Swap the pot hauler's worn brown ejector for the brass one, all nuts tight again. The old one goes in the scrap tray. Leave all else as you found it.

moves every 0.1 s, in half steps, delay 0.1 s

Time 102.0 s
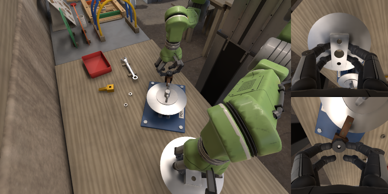C553 R526627383500600500404500473029t518476631i518521631m482514631r482486630e564582449 L532610274500600501401500516035t518524646i518474646m482474646r482525646e585563328

Rm500495500r500505500
Rm500495500r500505500
Rm500495500r500505500
Rm500495500r500505500
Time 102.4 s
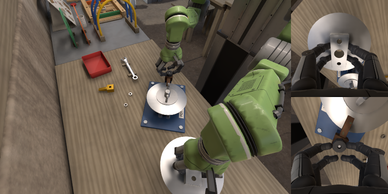C553 R526627383500600500404500473029t518476631i518521631m482509631r482491631e564582449 L532610274500600501401500516035t518524646i518474646m482474646r482525646e585563328

Rm500495500r500505500
Rt500506499i500496499m500498499r500502499
Rt500510497i500491496m500493495r500507495
R497500501500470500500t500512496i500487494m500489492r500511492
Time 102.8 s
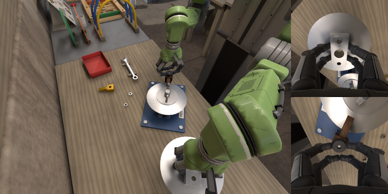C553 R526627383500600500404500470023t518481630i518520630m482506630r482494630e564582449 L532610274500600501401500516035t518524646i518474646m482474646r482525646e585563328

R490498497500422500500i500487494m500489493r500511493
R486498493500390500500t501509496i500486494m500488493r500512493
R487498489499382502500
R491498487499380502500
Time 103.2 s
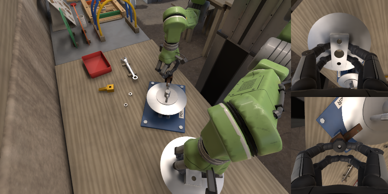C553 R524627382500600500444500417023t519481631i518520630m482506630r482494630e563582446 L532610274500600501401500516035t518524646i518474646m482474646r482525646e585563328

R496498485500382500500
R501498485500382500500
R504500484500380500500
R508500484500380500500
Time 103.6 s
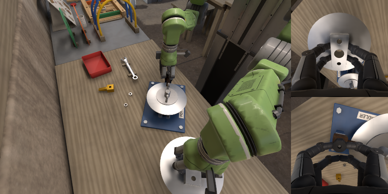C553 R523627377500600500538500408023t519481631i518520630m482506630r482494630e561582443 L532610274500600501401500516035t518524646i518474646m482474646r482525646e585563328

R513498487500382500500
R516498490500380500500
R517500493500380500500
R520500496500382500500
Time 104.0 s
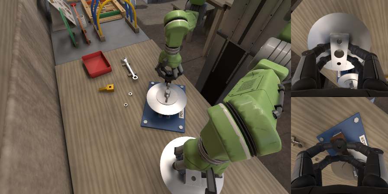C553 R526627375500600500596500471023t519481631i518520631m482506630r482494630e559582442 L532610274500600501401500516035t518524646i518474646m482474646r482525646e585563328

R520498501500382500500
R520498505500380500500
R520498510500382500500
R518500513500382500500e504500513
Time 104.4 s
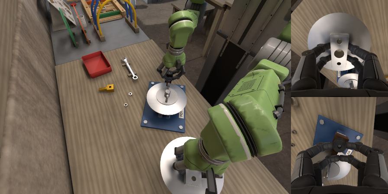C553 R530626375500600500584500555023t519481631i518520631m482506630r482494630e560581444 L532610274500600501401500516035t518524646i518474646m482474646r482525646e585563328

R514500516498380499500e506502514
R511498519498380499500e507498517
R507498521500382500500e507494517
R504500522500382500500t499509495i501486493e508494515
